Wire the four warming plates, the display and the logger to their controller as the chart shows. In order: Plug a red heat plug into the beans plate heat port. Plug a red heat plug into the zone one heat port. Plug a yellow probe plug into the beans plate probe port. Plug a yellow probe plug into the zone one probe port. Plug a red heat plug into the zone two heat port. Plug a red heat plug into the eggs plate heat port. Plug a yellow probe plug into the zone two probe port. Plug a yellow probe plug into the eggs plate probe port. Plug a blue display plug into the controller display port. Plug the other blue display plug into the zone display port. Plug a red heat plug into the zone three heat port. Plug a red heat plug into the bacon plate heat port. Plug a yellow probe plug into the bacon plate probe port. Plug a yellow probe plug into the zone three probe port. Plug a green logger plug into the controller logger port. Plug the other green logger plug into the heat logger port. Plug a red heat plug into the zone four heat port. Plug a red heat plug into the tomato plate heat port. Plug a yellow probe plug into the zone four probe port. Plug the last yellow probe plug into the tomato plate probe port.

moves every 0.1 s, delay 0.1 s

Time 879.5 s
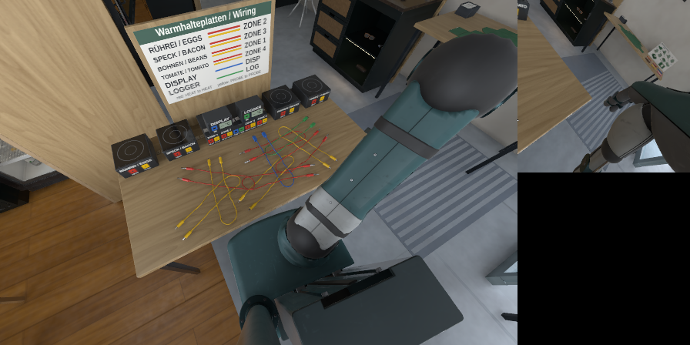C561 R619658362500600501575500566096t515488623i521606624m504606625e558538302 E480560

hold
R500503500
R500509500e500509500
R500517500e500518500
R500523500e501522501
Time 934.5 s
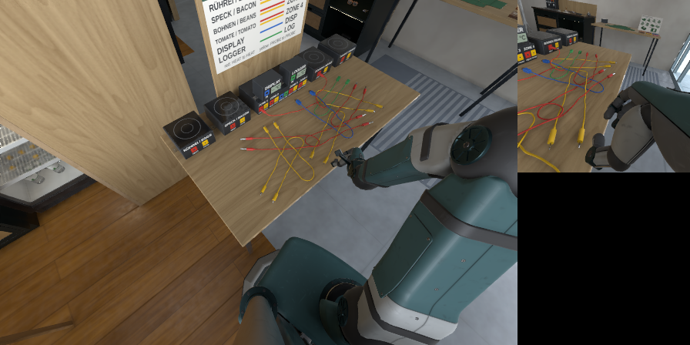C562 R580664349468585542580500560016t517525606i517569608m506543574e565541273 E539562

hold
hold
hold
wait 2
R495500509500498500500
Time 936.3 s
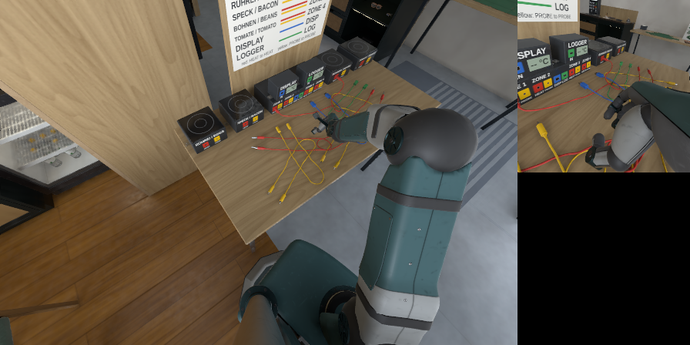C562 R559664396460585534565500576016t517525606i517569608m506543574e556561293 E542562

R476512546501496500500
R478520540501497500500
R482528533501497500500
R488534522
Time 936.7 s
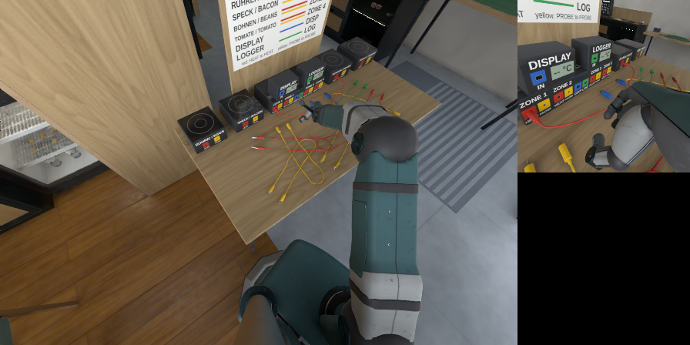C562 R549670413458585532561500579016t517525606i517569608m506543574e553574301 E542562

R495536512
R499529505501500500500
R500521501
R501511499
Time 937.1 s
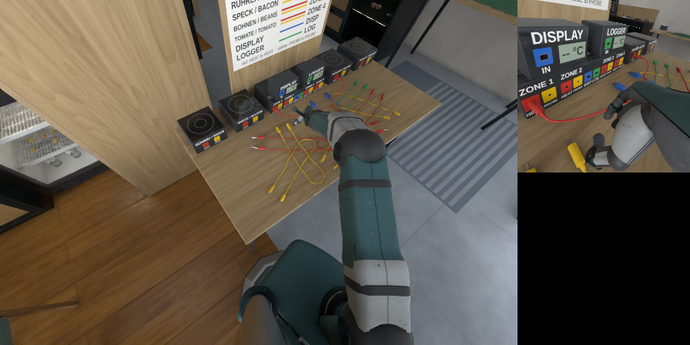C562 R546684420457585531559500581016t517525606i517569608m506543574e552589307 E542562

hold
R501500500
hold
R499500500
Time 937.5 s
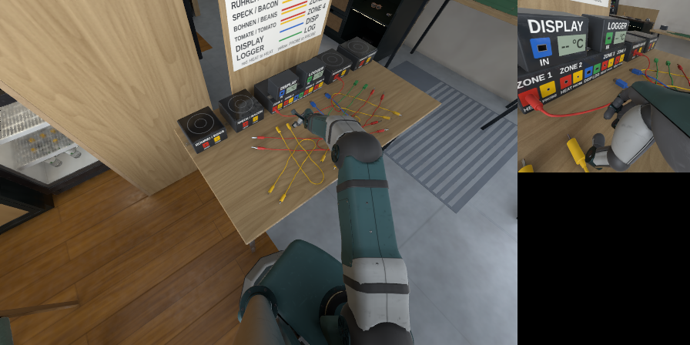C562 R546687420457585532559500581016t517525606i517569608m506543574e552591308 E542562

R493502498500499500500
R486504496500498500500
R481507495500497500500
R479510495500497500500
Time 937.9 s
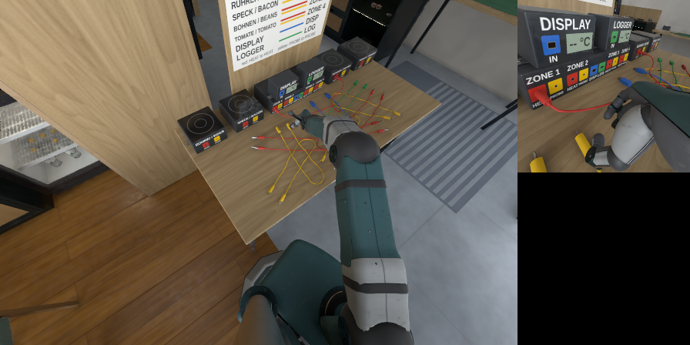C562 R542688419457585531558500582016t517525606i517569608m506543574e551591308 E542562

R485513496500498500500
R492514498
R496513500
R499512499500500500500
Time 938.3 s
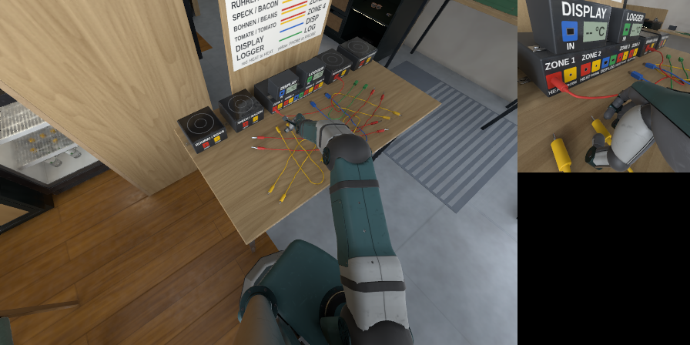C562 R536693418456585529555500583016t517525606i517569608m506543574e548594309 E542562

R500507499
hold
hold
Rt500505500i500495500
hold
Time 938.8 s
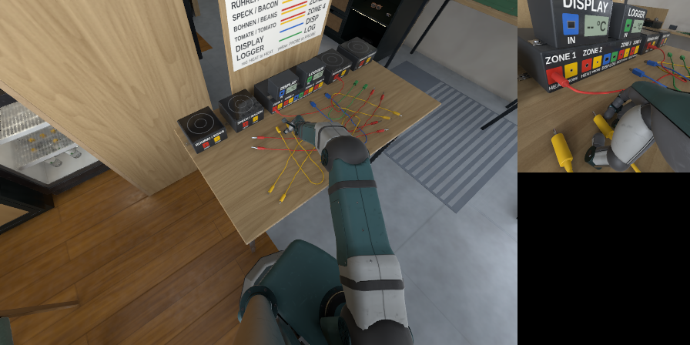C562 R536695418456585530555500583016t518525606i517569607m506543574e548596309 E542562

hold
Ri500495500
hold
Rt499502500i500495500
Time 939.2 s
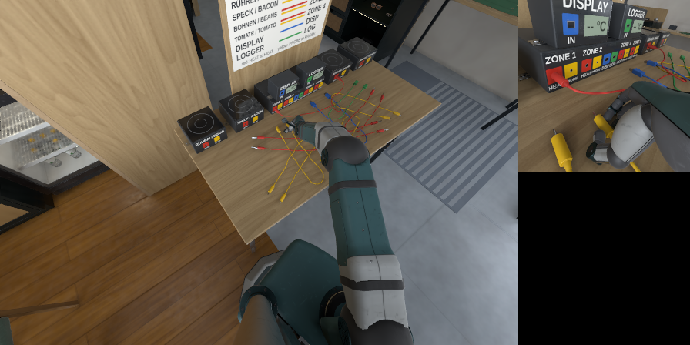C562 R536695418456585530555499583008t518530606i518563607m506543574e548596309 E542562

Rt499503500i500495500
hold
Rt500504498i501495498m500500499
Rt501511495i502490494m500500497
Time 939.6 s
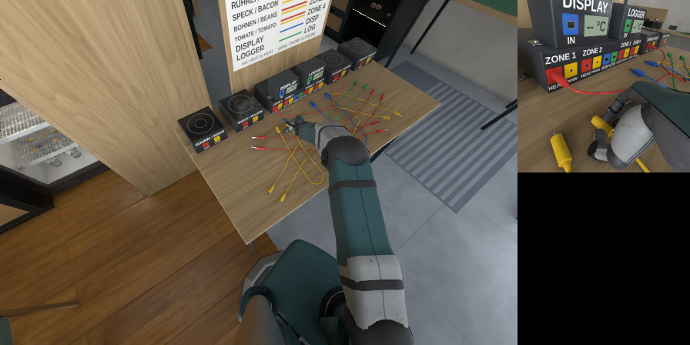C562 R536695418456585530555499583005t518532606i518560608m506543574e548596309 E542562

Rt501516491i503485490
Ri503487492m500500497
Rt502516493i503485492m500500497
Rm500500497
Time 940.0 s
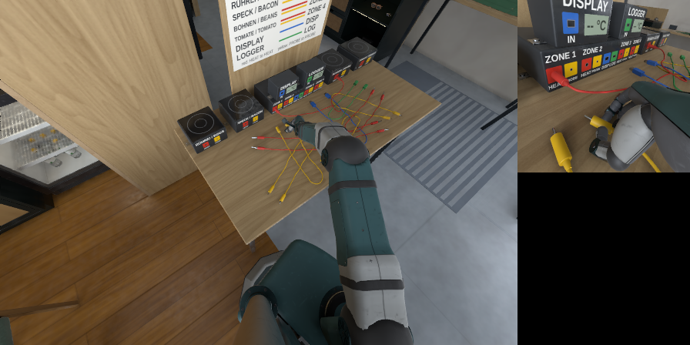C562 R536696418456585530555500583000t518535604i518558606m506543570e548596309 E542562

Rm500500497
Ri503484490m500500497
hold
Rm500500497
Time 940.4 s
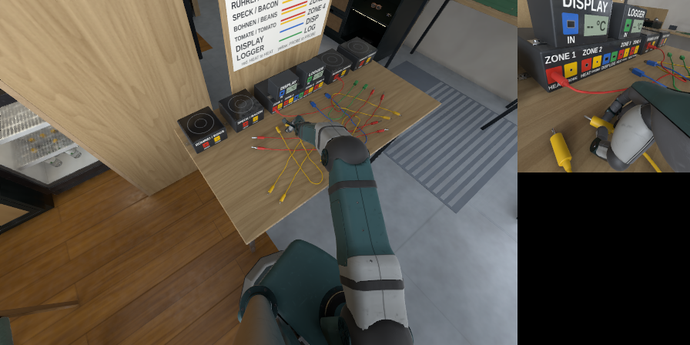C562 R536696418456585530555500583000t518535605i519558607m506543566e548596309 E542562

hold
hold
Rm500501498
R499500501
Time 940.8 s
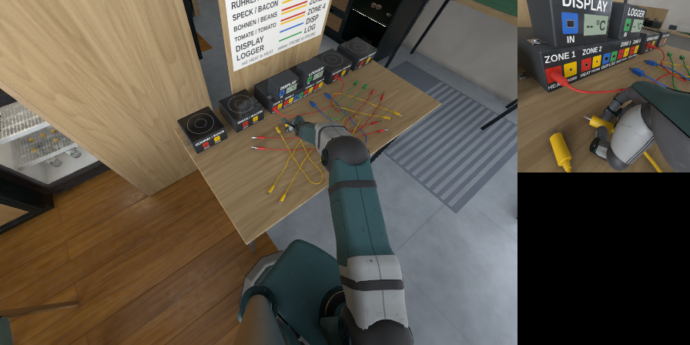C562 R536696418456585530555500583000t518535605i520558607m506544564e548596309 E542562

R499492500
R500484499
R502477497499501501500t502510495i501487492m500501499
R504474493498502502500t502506498i500491495
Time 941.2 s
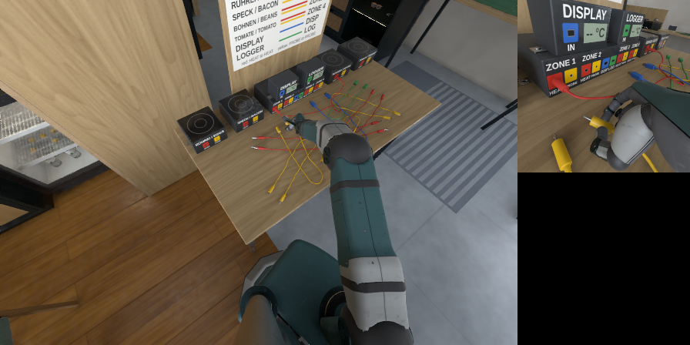C562 R536690417456585529556500583001t517535605i521558608m506545562e548591308 E542562

R507469486497504503500
R512467477495507505500
R516469469493510507500i501492495
R519476463491512508500t502509496i502491495m500500501
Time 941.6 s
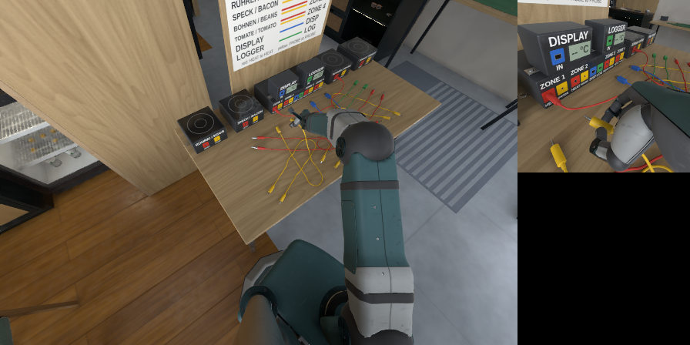C562 R541676408452583529564510576002t518534606i518558607m506545562e550574302 E542562

R522485459490514509500t502511494i502489493
R523492457490515509500t503513494i503487492
R523497457490515509500t503514493i503486491
R521500461491514508500t503515492i504484490
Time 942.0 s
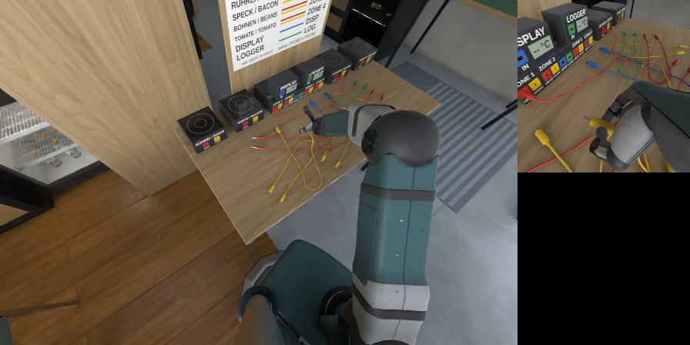C562 R549671392448580529575527561002t518535605i518558607m506545563e553563295 E542562

R516501471493511506500
R510501481495507504500t503517492i504483489
R506500490t502515493i503485490
R503500497499501500500t502511496i503488493m500500499
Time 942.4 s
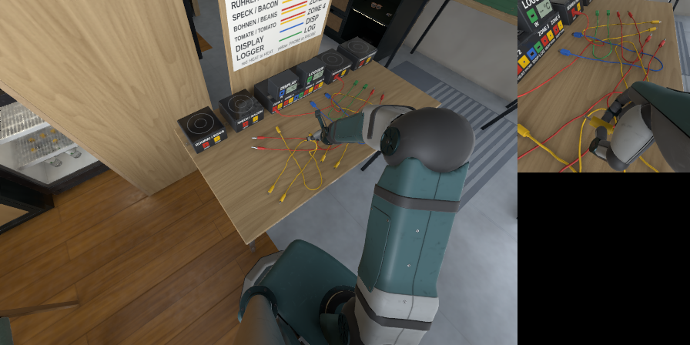C562 R555671380446579530580538547001t518535605i518557608m506545563e556556289 E542562

R501500500t502507498i502491496
hold
Ri502491495
Rm500500501 B504500500
